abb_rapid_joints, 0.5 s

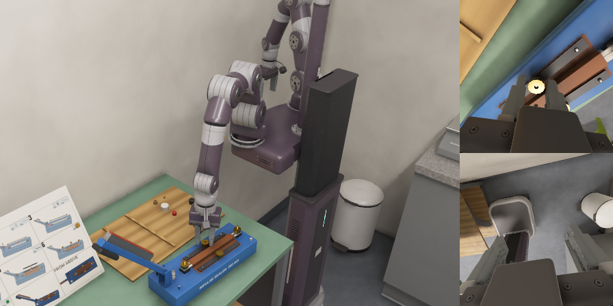R joints 20 17 -6 143 0 26 -20, 303 -279 253, 0 0 -100, 0 -100 0, 94. L joints 107 23 51 89 -1 18 -164, -38 513 89, 0 -1 -100, -85 -53 1, 32. Torso joints 779. Base. Camera -810 1409 1127, 52 -68 -51, -77 -63 5
T_ROB_R: MoveAbsJ [20.4,16.7,-5.8,143.0,0.0,26.2,-20.5], vmax, fine, tool0;
T_ROB_R: g_MoveTo 94.0;
T_ROB_L: MoveAbsJ [106.6,22.7,50.9,88.7,-0.9,18.0,-163.7], vmax, fine, tool0;
T_ROB_L: g_MoveTo 31.9;
Set_torso [779.0];
Set_base [0.0,0.0,0.0];

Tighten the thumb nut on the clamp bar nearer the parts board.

T_ROB_L: MoveAbsJ [106.7,22.6,50.6,89.0,-0.8,17.9,-105.5], vmax, fine, tool0;
T_ROB_L: g_MoveTo 31.4;
Set_base [0.1,0.0,0.0];
